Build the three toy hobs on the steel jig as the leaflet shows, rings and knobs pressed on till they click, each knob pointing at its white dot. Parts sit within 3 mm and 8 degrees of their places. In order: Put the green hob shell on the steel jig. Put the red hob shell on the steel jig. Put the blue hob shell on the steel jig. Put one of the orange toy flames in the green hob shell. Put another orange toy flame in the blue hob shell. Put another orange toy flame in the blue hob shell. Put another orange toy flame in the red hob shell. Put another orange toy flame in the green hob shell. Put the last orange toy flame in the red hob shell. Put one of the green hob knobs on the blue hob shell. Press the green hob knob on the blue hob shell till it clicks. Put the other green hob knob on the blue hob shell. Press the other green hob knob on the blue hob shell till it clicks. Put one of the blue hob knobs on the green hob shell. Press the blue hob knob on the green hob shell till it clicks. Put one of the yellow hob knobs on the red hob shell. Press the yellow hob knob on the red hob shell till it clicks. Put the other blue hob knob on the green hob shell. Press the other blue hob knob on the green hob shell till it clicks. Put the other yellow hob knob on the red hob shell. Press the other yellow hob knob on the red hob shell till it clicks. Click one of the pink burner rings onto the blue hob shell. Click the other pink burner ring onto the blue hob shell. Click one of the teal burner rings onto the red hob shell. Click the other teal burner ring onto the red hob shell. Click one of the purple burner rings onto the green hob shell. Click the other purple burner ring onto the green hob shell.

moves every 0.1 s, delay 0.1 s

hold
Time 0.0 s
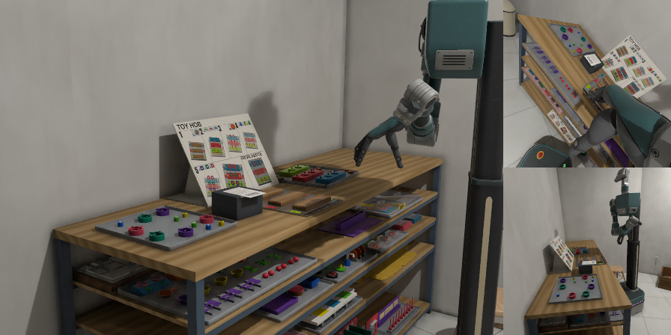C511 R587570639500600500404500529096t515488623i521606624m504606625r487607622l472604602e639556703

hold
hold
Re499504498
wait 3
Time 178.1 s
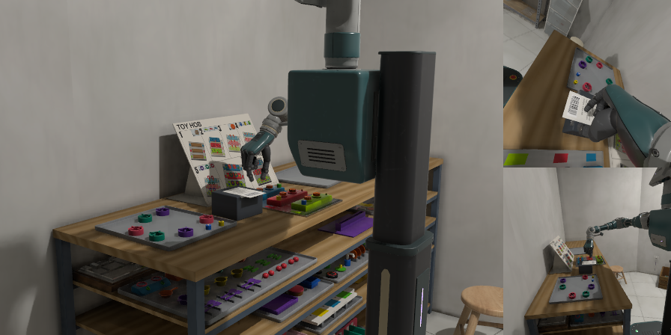C511 R498585663500600500418500442014t515526625i515568626m506543574r490540566l479539559e595526657

R466500459
R466500459
R466502459
R466505459e467506505
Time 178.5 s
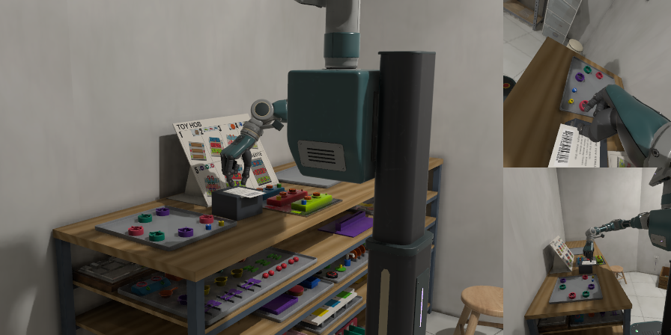C511 R483585646500600500418500442014t515526625i515568626m506543574r490540566l479539559e584530660

R468512460e464508503
R470518463501499500500e465511501
R474527468e469514499
R479532475500500501500
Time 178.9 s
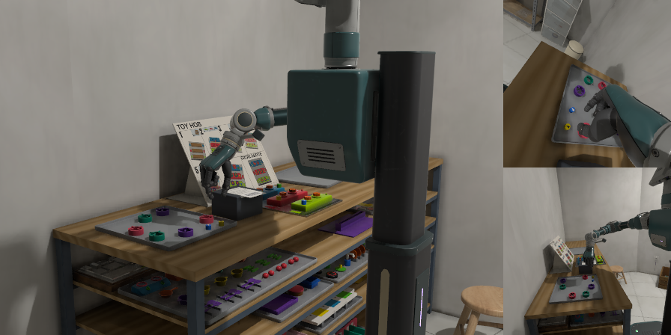C511 R470591630501600500419501441014t515526625i515568626m506543574r490540566l479539559e569533661

R488531483
R495525491
R499514496
hold
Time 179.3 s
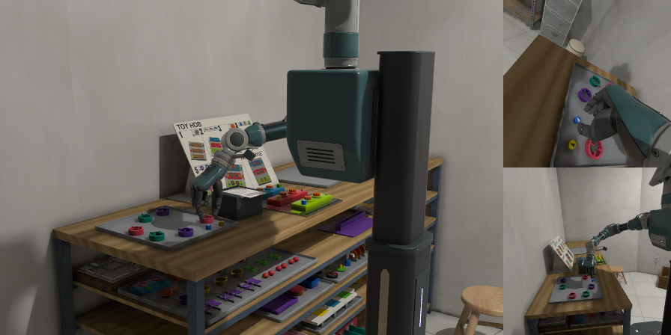C511 R465603624500600500419500442014t515526625i515568626m506543574r490540566l479539559e561539660

hold
hold
R501507500
R501514500
R500516500
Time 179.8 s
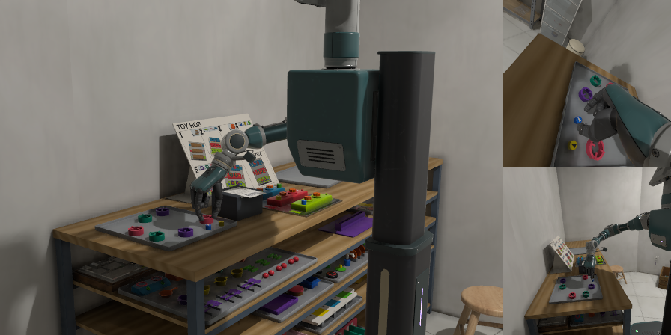C511 R465605624500600500419500442014t515526625i515568626m506543574r490540566l479539559e561541660

R500513499
R500508498
hold
hold
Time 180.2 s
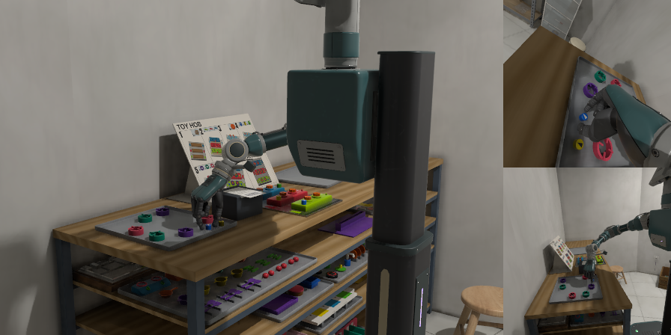C511 R465610624500600500419500442014t515526625i515567625m506543574r490540566l479539559e560543659

hold
Rt500506500i500495500
hold
Rt500505500i500495500
Rt500505500i500494500
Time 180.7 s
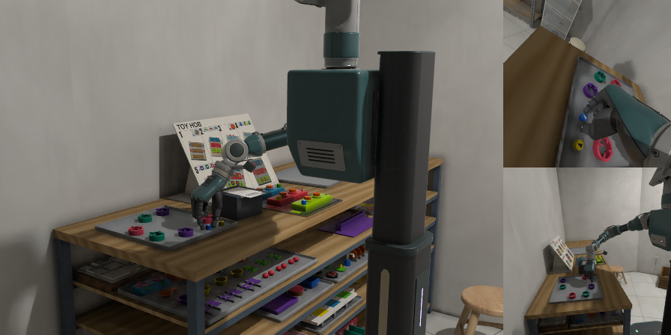C511 R465610624500600500419500442007t515531625i515564626m506543574r490540566l479539559e560543659

R501500499t500505500i500494500
Rt500505500i501493500
Rt500504498i501495498
Rt500506497i501493497m500500497r500500497l500500498
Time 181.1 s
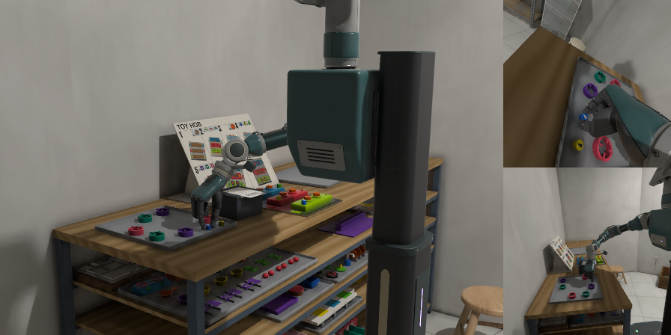C511 R465610624500600500419500442004t515534625i515561627m506543574r490540566l479539559e560543659

R500494499501501500500
R500480499501503500500t501506498m500500497r500500497l501500497
R503466501500509500500m500500497r500500497e509482505
R509459505500517500500m500500497r500500497l500500498
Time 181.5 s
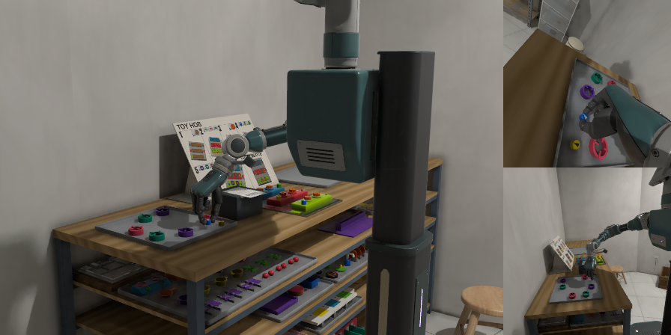C511 R465605625500600500417500445003t515534624i516560625m507544571r490540563l479539557e561542659

R517459513500523500500
R527464521500526500500m500500497r500501498l500501498
R535472527500528499500
R539481530500529499500
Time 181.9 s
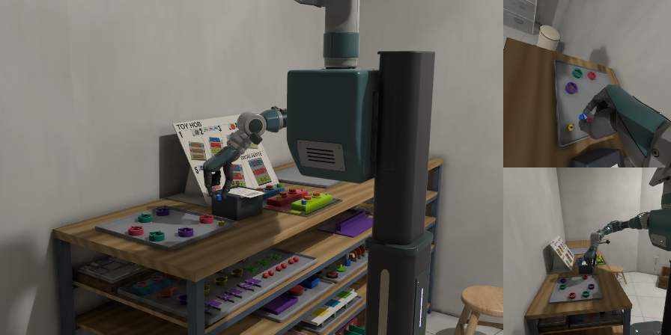C511 R474589632500600500403500476004t515533624i516560625m507544567r490541560l479540554e573533661

R541489532500528499500
R542495533500528500500
R543498533501528500500
R543499533501528499500
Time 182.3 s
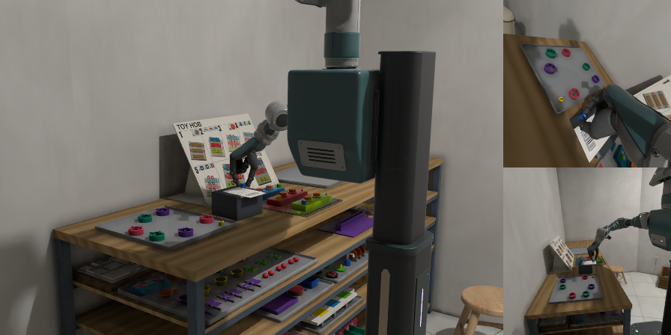C511 R492585646500600500402500518004t515533624i516560625m507544566r490541559l479541554e595527657

R543500534500528499500
R542500534500528500500
R543501533501528499500
R543503533501528499500
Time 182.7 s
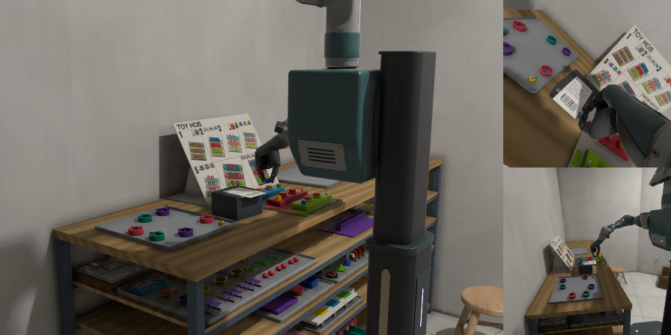C511 R510585661500600500418500557004t515533624i516560625m507544566r490541559l479541554e611521649

R542506533500528500500
R542508534500528500500e518495487
R543510533501528499500e513497488
R542510533501528499500
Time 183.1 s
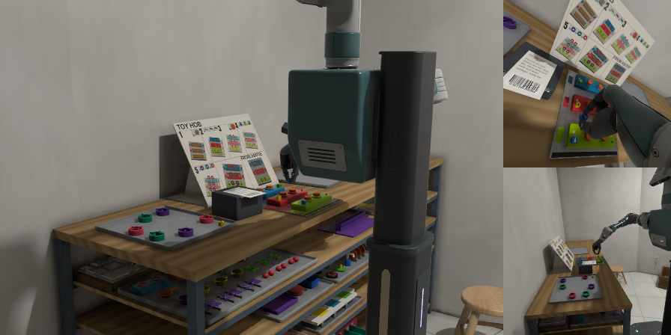C511 R529588676500600500448500585004t515533624i516560625m507544566r490541559l479541554e620517642

R542512532500528499500
R541512533501528499500
R541513532501528499500
R540514530501527499500
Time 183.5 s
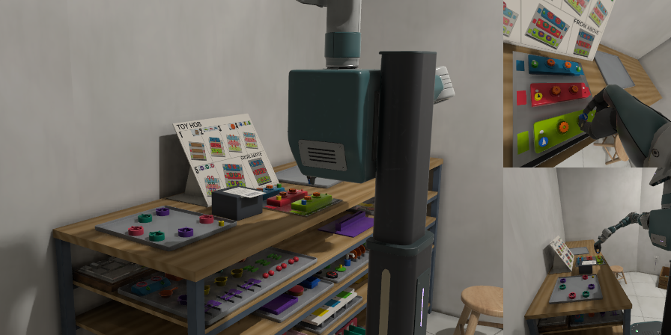C511 R547593691500600500487500599004t515533624i516560625m507544566r490541559l479541554e624515639

R532517524501522500500
R520520515501515500500
R509516507500508499500
R503508501500503499500
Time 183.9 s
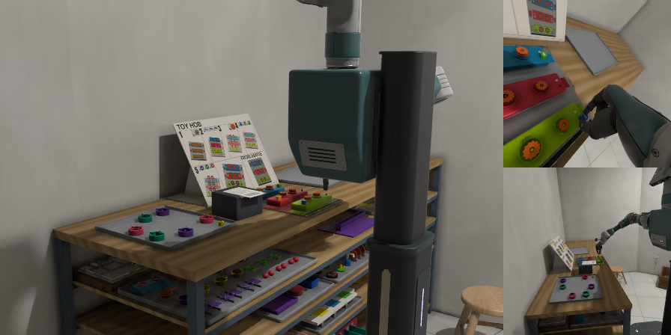C511 R558601701500600500516500599004t515533624i516560625m507544566r490541559l479541554e622516641

R500502499
hold
hold
hold
R500499499500497500500
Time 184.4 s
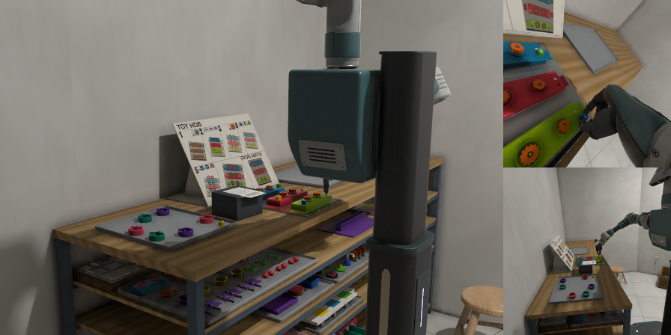C511 R559602701500600500517500599004t515533624i516560625m507544566r490541559l479541554e621517642

R500499499500494500500
R501500499500495500500
R500502499
R500503499
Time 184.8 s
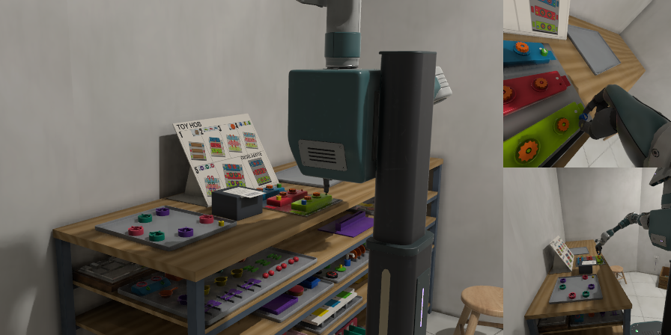C511 R559602701501600500511500599004t515533624i516560625m507544566r490541559l479541554e622516641

R499503499
R500503499
R500502499
R500501499
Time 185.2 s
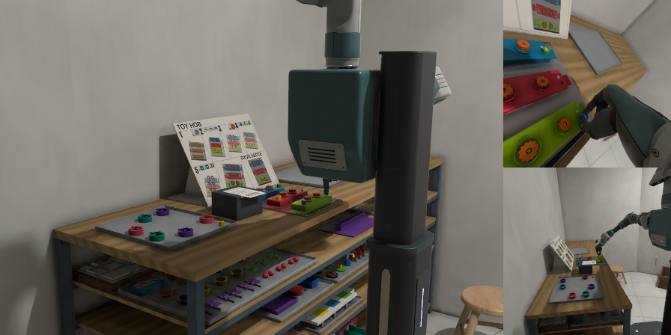C511 R559604701501600500511500599004t515533624i516560625m507544566r490541559l479541554e621516641

hold
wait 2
Rt500503499i500497499
Rt500499500i500499500
Ri500501500
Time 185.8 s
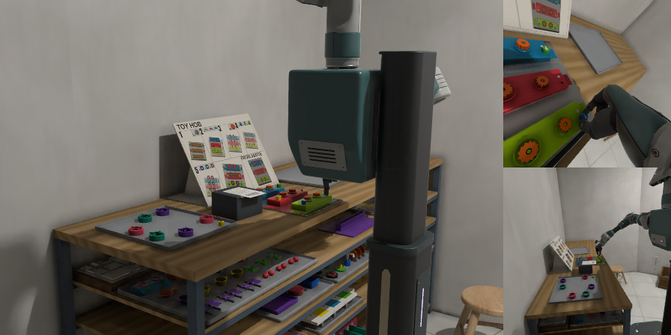C511 R559605701501600500511500599004t515533624i515560625m507544566r490541559l479541554e621516642

Rt500499500i500502500
Rt500498500i500503500
Rt500497500
Rt500495500i499505500m500500502r500500502l500500502
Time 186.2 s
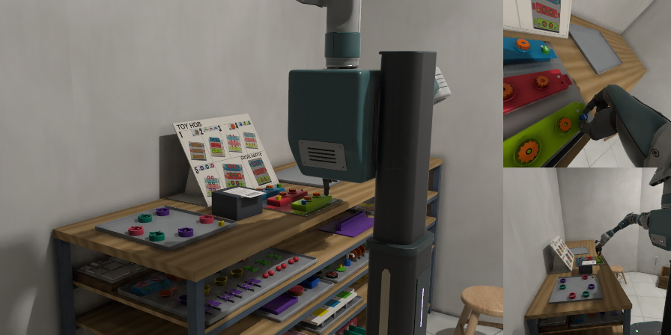C511 R559605701501600500511500599007t515531624i516562626m507544566r490541559l479541554e621516642

Rm500501504r500499504l500500503
Rr500499504
Ri500501500m499501503r500500504
Rr500500502l500500502
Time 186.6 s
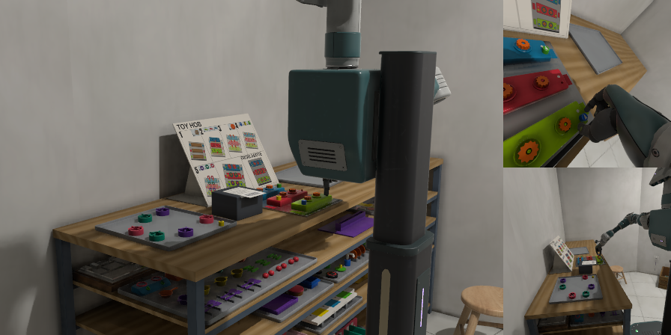C511 R559605701501600500511500599014t515527624i515567626m507544570r490540563l478540556e621516642

Rm500500502r500500502
Rm500500502
Rl501499502
Rm500500502
Rl500499501
R500494497m500499501
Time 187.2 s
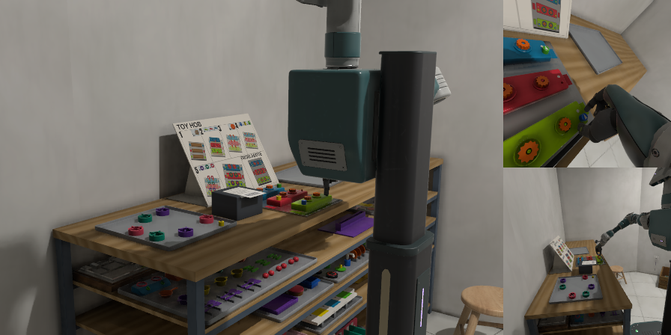C511 R559605701501600500511500599015t515527624i515568626m506544573r491540566l479539560e621516642

R500486495m500499501
R501485490
R501492484
R500500484
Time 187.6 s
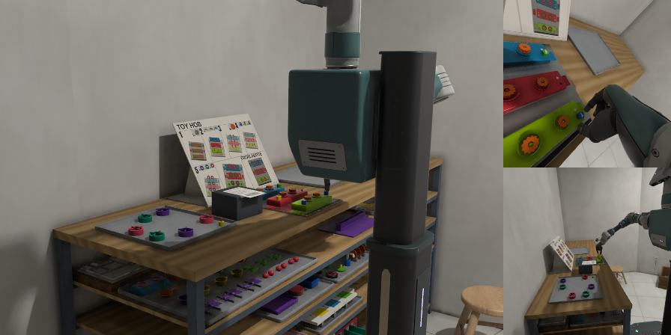C511 R559600698501600500511500599014t515527624i515568626m506543574r491540566l478539560e623515640

R500504491
R500508497
R500511499
R500514498
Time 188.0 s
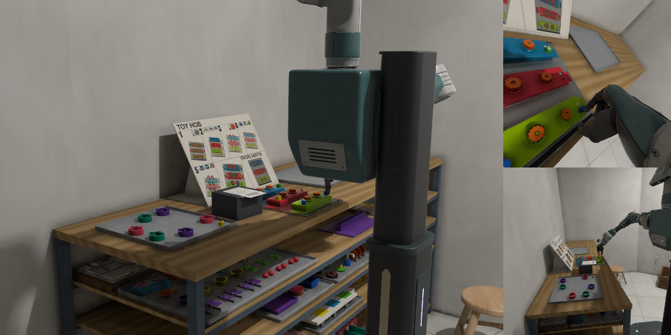C511 R559602696500600500511500599013t515527624i515566625m506543574r491540566l478539560e624515639

R500518498499500500500
R500519497
R500519496i500504501
R499514496i500505502
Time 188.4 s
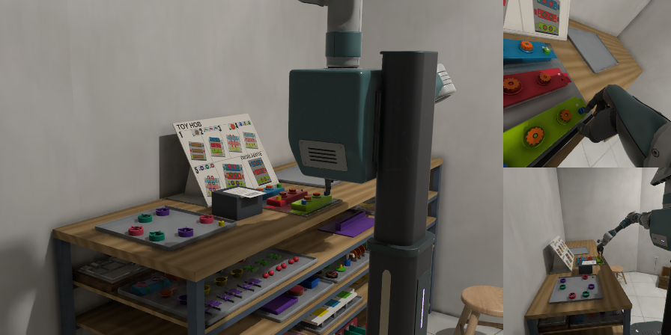C511 R559602696500600504512497599012t515527624i515564624m506543574r491540566l478539560e623515640

R499506496i499506503
R499498496i499507503
R499491497
R499489498i500505501
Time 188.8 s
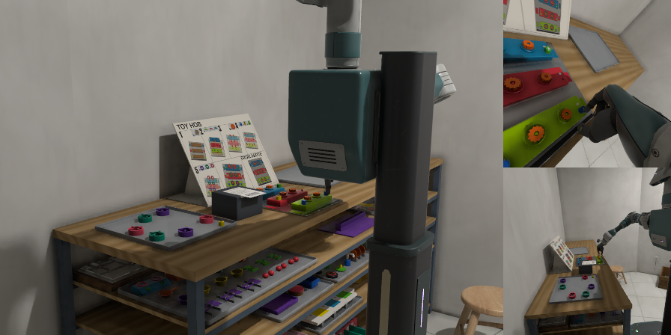C511 R559602696500600501511499599014t515527624i515568626m506543574r491540566l478539560e623515639

R499491498i500499500
Ri500497499
hold
hold
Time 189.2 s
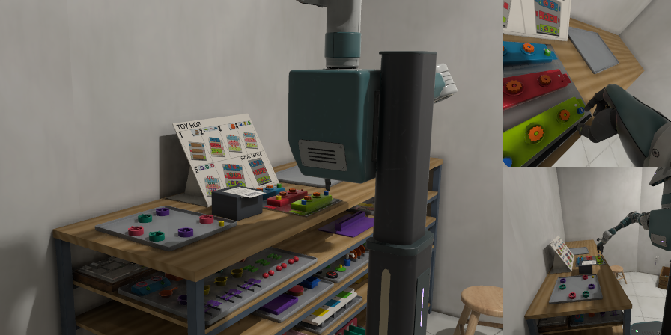C511 R559599696500600500511500599014t515526624i515568626m506543574r491540566l478539560e624514639

hold
R493492494500497500500e503503498
R486486488500493500500
R478485482500483500500
R472489478500473500500
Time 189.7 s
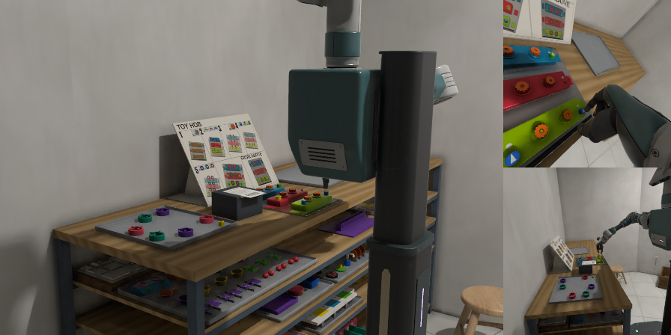C511 R556596694500600500506500600014t515526624i515568625m506543574r491540566l478539560e625515638

R469491476500468501500
R468491476499467501500
R469490476499467501500
R469491476500467500500
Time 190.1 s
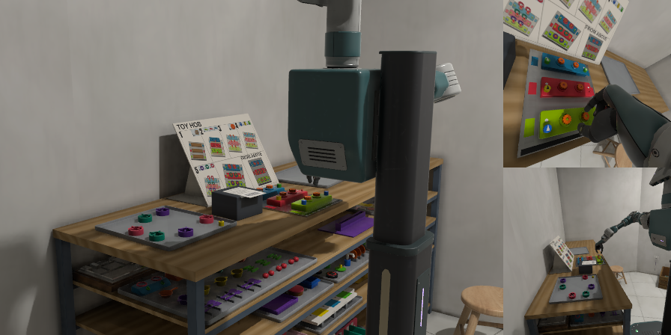C511 R543592684500600500463500593014t515526624i515568625m506543574r491540566l478539560e626513636

R469491476500467500500
R468491476500467501500
R468491476499467501500
R468492476499467501500
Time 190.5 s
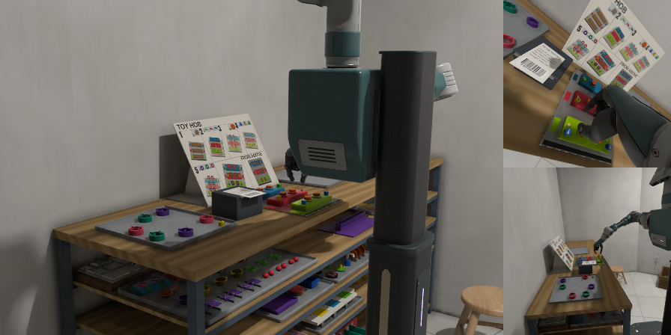C511 R530588674501600501424500565014t515526624i515568625m506543574r491540566l478539560e625513638

R468494476500467501500
R469495476500467500500
R469496476500467500500
R468497476499467500500
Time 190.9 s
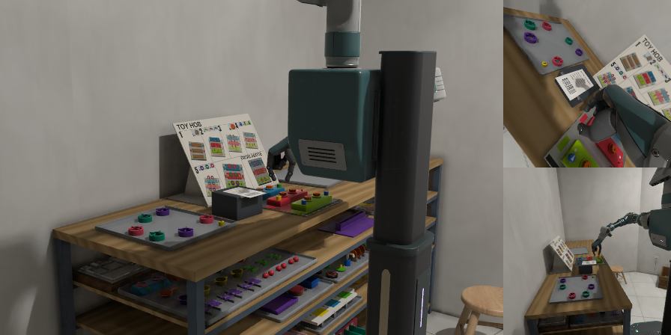C511 R517585664500600500402500522014t515526624i515568625m506543574r491540566l478539560e618516644

R468499475499467500500
R468499475500466501500
R468499475500466501500
R469499475500467500500e456515518
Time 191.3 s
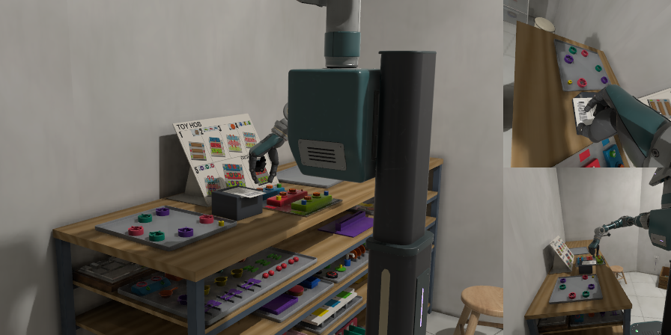C511 R503584654500600500404500473014t515526624i515568625m506543574r491540566l478539560e605524652

R468500475500467500500
R468499476500467501500
R469501475500467500500
R469504476500468500500
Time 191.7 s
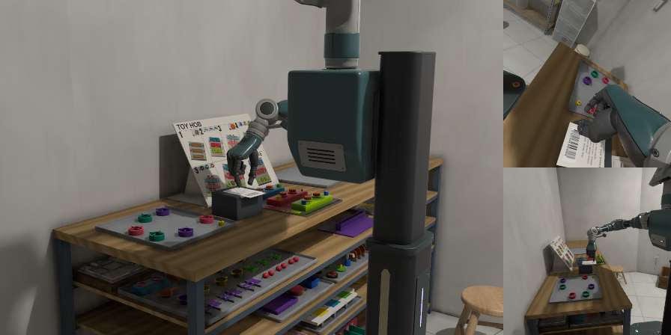C511 R489584644500600500428500430014t515526624i515568625m506543574r491540566l478539560e585531659

R471511477500468500500
R475518479500467500500
R483527485500467500500e452515494
R490533491500469500500e460513492
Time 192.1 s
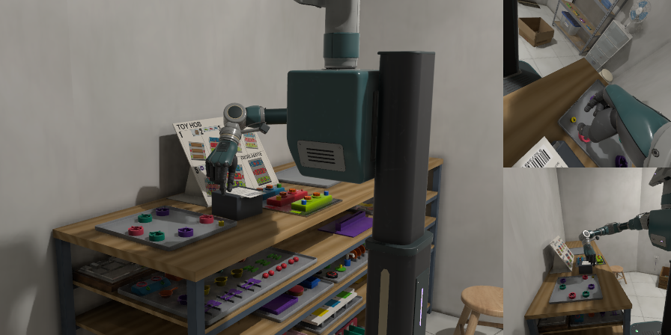C511 R477589635500600500469500405014t515526624i515568625m506543574r491540566l478539560e561538660

R495532495500476501500e471513492
R498527497500484501500e481512493
R501516499500492500500
hold
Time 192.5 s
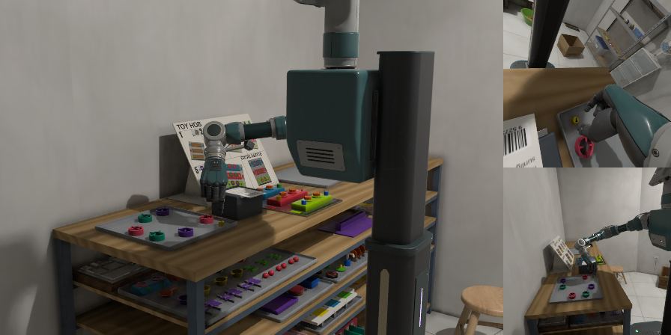C511 R473602633500600499505499400014t515526624i515568625m506543574r491540566l478539560e548543657

R500499499501500500500
hold
R500500498
R500506499
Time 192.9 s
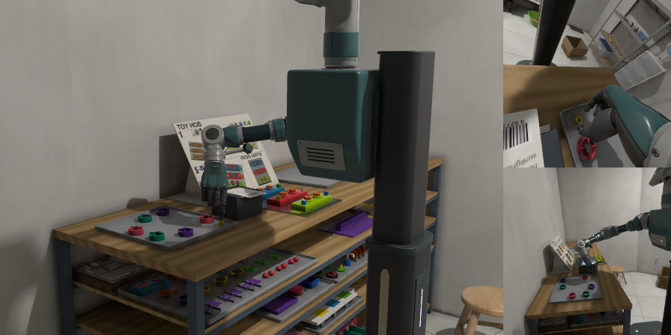C511 R474604633500600500508500400014t515526624i515568625m506543574r491540566l478539560e547543657

R500513499
R500515499
R500513498
R500507499
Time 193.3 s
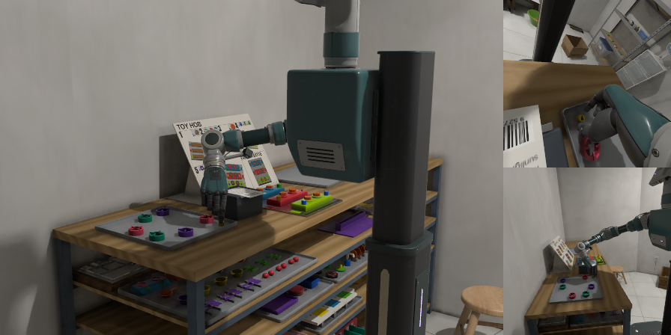C511 R473608633500600500507500400014t515526624i515568625m506543574r491540566l478539560e547545656

R501502499
hold
hold
Rt500502500i500497500
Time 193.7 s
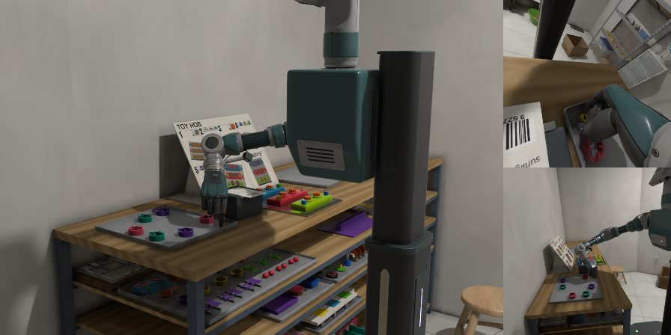C511 R473610633500600500508500400014t515526624i515568625m506543574r491540566l478539560e547546656

Rt500504500i500495500
Rt500504500i500495500
Rt500504500i500495500
Rt500504500i501495500
Rt500504500i501494500
